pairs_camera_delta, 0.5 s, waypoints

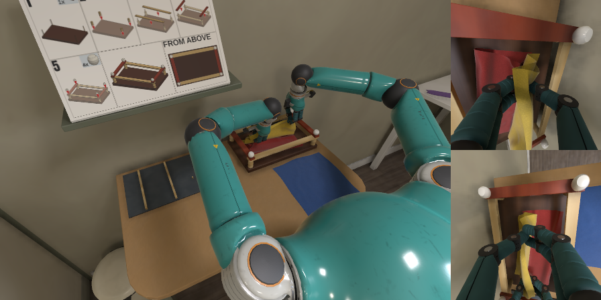R 281 -135 976, 8 52 85, 41 76 -50, 0, tips 0 -4 143, 12 2 144, -12 4 145. L 132 -60 980, -9 34 93, -38 -88 29, 0, tips 0 10 143, 12 -2 145, -12 -2 145. Base. Camera 719, -3 -72 -69

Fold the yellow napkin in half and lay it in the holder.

R: position x=-1 y=-4 z=-3 rotation rx=+0.3 ry=+0.0 rz=+0.0 thumb thumb_x=+0 thumb_y=+6 thumb_z=-2 index index_x=+0 index_y=-5 index_z=-2 middle middle_x=+0 middle_y=-7 middle_z=-3 | L: position x=-2 y=-4 z=+1 rotation rx=+1.5 ry=-0.4 rz=+0.3 thumb thumb_x=+0 thumb_y=-7 thumb_z=-4 index index_x=+0 index_y=+6 index_z=-3 middle middle_x=+0 middle_y=+6 middle_z=-3 | base forward=+0 left=+0 turn_left=+0.0
